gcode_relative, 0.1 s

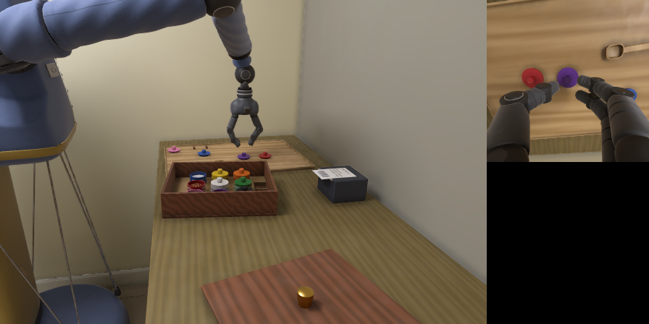R 796 5 80, 0 0 -100, -97 24 0, 30, tips 0 -27 177, 15 26 178, -15 26 178. Base. Camera 386 -1275 475, 29 90 -34, 95 -30 1

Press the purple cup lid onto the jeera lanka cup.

G91 G1 X0.5 Y1.0 Z-0.8 A0.0 B0.0 C0.0 S30.6
